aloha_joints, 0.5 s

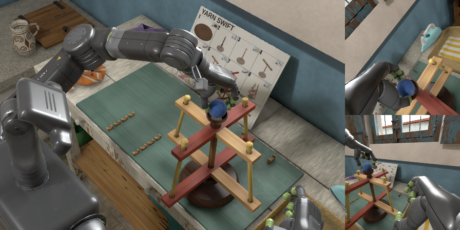R joints 65 108 -49 107 154 -51 -13, 384 -387 324, 13 70 -71, 94 14 31, 33, tips 15 13 110, 15 80 110, 7 43 74, -10 40 66, -21 39 60. L joints 119 5 -77 76 82 -85 48, 499 -107 362, 0 0 -100, -90 45 0, 40, tips 15 -18 124, 24 -73 125, 6 -73 125, -10 -43 56, -22 -42 51. Torso joints 238. Base. Camera -108 -576 1119, 48 50 -72, 73 -69 0
[2.076, 0.079, -1.338, 1.330, 1.436, -1.479, 0.838, 0.42, 0.015, -0.018, 0.124, 0.024, -0.073, 0.125, 0.006, -0.073, 0.125, -0.010, -0.043, 0.056, -0.022, -0.042, 0.051, 1.133, 1.890, -0.848, 1.861, 2.684, -0.889, -0.231, 0.35, 0.015, 0.013, 0.110, 0.015, 0.080, 0.110, 0.007, 0.043, 0.074, -0.010, 0.040, 0.066, -0.021, 0.039, 0.060, 0.238, 0.000, 0.000, 0.000]

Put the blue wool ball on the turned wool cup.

[2.052, 0.086, -1.349, 1.363, 1.417, -1.466, 0.860, 0.27, 0.016, -0.030, 0.122, 0.023, -0.067, 0.124, 0.006, -0.067, 0.123, -0.010, -0.043, 0.056, -0.022, -0.042, 0.051, 1.133, 1.890, -0.848, 1.860, 2.684, -0.889, -0.231, 0.35, 0.015, 0.013, 0.110, 0.016, 0.081, 0.111, 0.007, 0.044, 0.073, -0.010, 0.040, 0.066, -0.021, 0.039, 0.060, 0.238, 0.000, 0.000, 0.000]
